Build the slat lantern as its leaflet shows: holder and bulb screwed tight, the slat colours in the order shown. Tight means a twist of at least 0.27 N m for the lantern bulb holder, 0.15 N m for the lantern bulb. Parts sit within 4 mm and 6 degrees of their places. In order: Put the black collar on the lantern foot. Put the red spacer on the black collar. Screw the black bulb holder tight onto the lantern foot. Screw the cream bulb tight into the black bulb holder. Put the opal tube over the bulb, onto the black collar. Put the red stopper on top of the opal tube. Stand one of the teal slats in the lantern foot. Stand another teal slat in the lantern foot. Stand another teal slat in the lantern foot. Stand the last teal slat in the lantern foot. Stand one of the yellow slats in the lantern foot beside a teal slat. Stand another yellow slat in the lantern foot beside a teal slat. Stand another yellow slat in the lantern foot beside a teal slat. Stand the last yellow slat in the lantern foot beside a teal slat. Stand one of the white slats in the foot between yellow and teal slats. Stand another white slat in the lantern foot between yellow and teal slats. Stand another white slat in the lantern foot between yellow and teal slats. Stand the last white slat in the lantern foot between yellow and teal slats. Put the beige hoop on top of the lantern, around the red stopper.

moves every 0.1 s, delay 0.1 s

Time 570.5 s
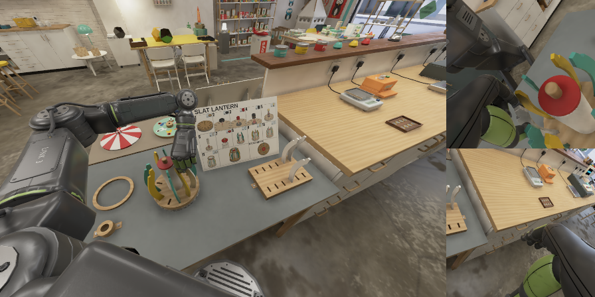C546 R606555283500600500553500585096t515488623i521606624m504606625r487607622l472604602e629534200 L466607330501600494509506599006t515468624i516438626m507457570r490459563l478461557e409555319 E517546

L500487499m500500502r500500502
L500478499500499500500m500500502l501500502
L502472499500498500500m500500502r500500501
L509471500500493500500m500500502
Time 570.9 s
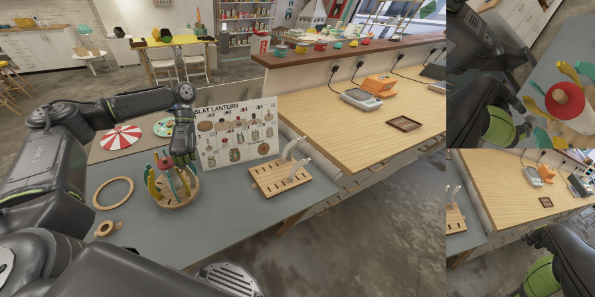C546 R606555283500600500553500585096t515488623i521606624m504606625r487607622l472604602e629534200 L466600330501600494508506600005t515468624i516438626m506457572r490459566l479461559e409553319 E517546

L520474503500486500500t500501500m500499502
L533477506500477500500e514487507
L543481509500471500500
L549484511501468500500
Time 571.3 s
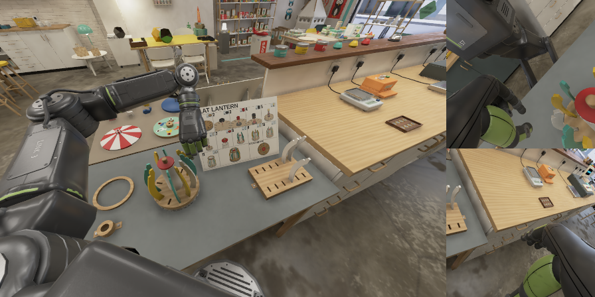C546 R606555283500600500553500585096t515488623i521606624m504606625r487607622l472604602e629534200 L478590332502600495482505598007t515469624i516438626m506456574r490460566l479461560e412549321 E517546

L552487513501468500500
L553490515501469500500e522492508
L553494516501470500500e524492508
L553497517501471500500e527493508
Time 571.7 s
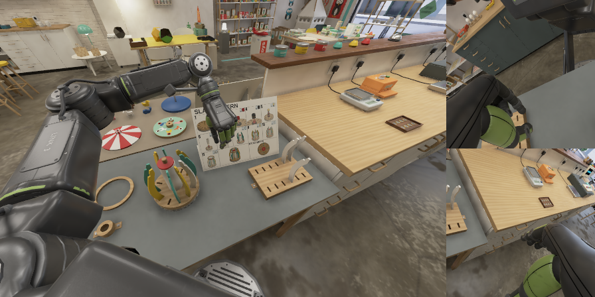C546 R606555283500600500553500585096t515488623i521606624m504606625r487607622l472604602e629534200 L500585338502600496440504580007t515469624i516438626m506456574r490460566l479461560e421545324 E517546

L553499517501472500500e528494507
L552501518502473500500e530493506
L552502519502473500500e533493505
L552504519501474500500e535494503
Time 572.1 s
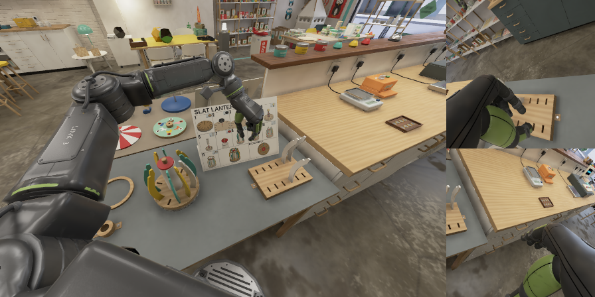C546 R606555283500600500553500585096t515488623i521606624m504606625r487607622l472604602e628534200 L524585345501600498413502548007t515469624i516438626m506456574r490460566l479461560e434542327 E517546

L551506519501474500500e539494502
L551508520502475500500e543494500
L551509520502475500500
L551510520502474500500
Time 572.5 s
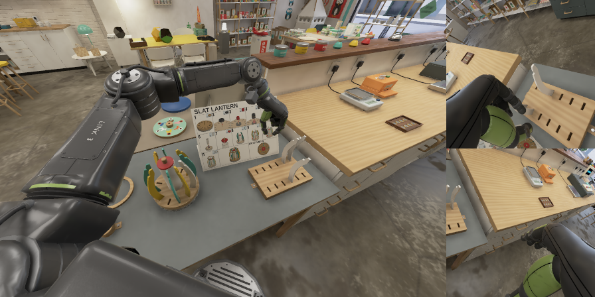C546 R606555283500600500553500585096t515488623i521606624m504606625r487607622l472604602e628534200 L547588354500600499401500512007t515469624i516438626m506456574r490460566l479461560e451539328 E517546

L549513519501474500500
L546514517501476499500
L542514515502478500500
L531511511502483500500e541515485
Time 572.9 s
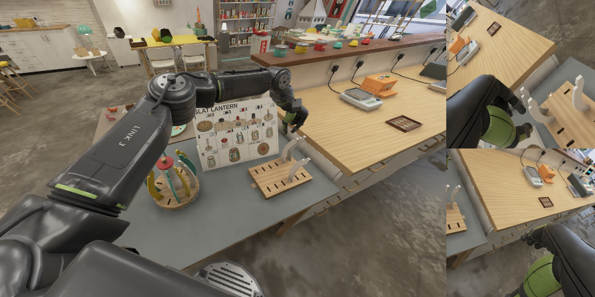C546 R606555283500600500553500585096t515488623i521606624m504606625r487607622l472604602e628534200 L568594361500600499403499475007t515469624i516438626m506456574r490460566l479461560e473540325 E517546

L519507506501488500500e529516489
L506504503
L500501501
hold
